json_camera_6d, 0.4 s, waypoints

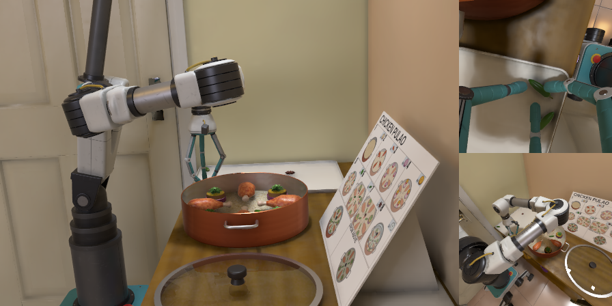R -73 81 1695, 5 97 22, -93 -4 37, 27, tips 0 -20 200, 17 10 199, -18 10 199. Base. Camera 549, -7 -97 -25
{"arm": {"position": [-0.073, 0.081, 1.695], "rotation": [-0.366, 0.223, -0.904, -0.930, -0.037, 0.367], "gripper": 0.027, "thumb": [0.000, -0.020, 0.200], "index": [0.017, 0.010, 0.199], "middle": [-0.018, 0.010, 0.199]}, "base": [0.000, 0.000, 0.000]}

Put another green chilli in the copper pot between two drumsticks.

{"arm": {"position": [-0.069, 0.086, 1.690], "rotation": [-0.517, 0.252, -0.818, -0.853, -0.080, 0.515], "gripper": 0.027, "thumb": [0.000, -0.020, 0.200], "index": [0.017, 0.010, 0.200], "middle": [-0.017, 0.009, 0.200]}, "base": [0.000, 0.000, 0.000]}
